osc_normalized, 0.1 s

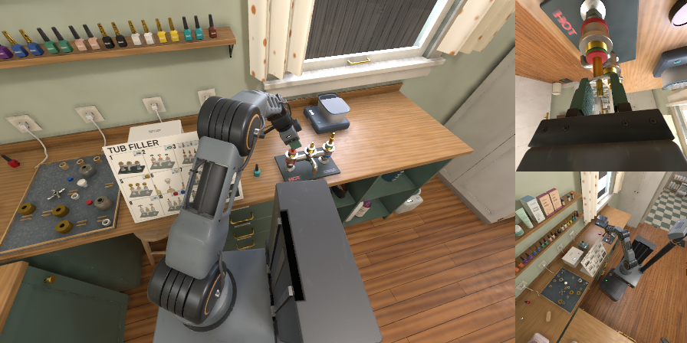R -265 -487 170, -50 1 -86, -1 -100 -1, 30. Base. Head -95 52. Camera -66 92 739, -5 -61 -79, -100 9 0

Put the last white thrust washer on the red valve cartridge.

[0.004, -0.002, -0.001, 0.001, 0.000, 0.089, 0.42, 0.000, 0.000, 0.000, 0.000, 0.000]
